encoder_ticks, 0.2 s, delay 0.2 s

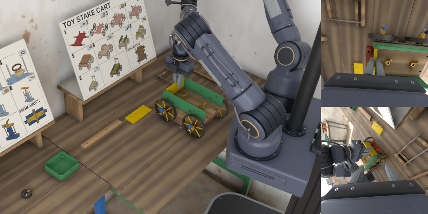R joints 22 43 15 70 8 88 -39, 506 -219 1052, -26 64 -72, 42 -60 -68, 62. L joints -20 59 20 85 -42 57 -40, 459 -66 928, 0 0 -100, -98 22 0, 6. Torso joints 575. Base. Camera -66 1248 1967, 32 -70 -64, -89 -45 6
2296,2532,2219,2841,2138,3047,1600,62,1817,2723,2277,3020,1568,2695,1592,6,575,0,0,2048

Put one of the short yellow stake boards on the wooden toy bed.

2296,2532,2219,2841,2138,3047,1600,62,1818,2726,2275,3021,1566,2692,1593,0,575,0,0,2048
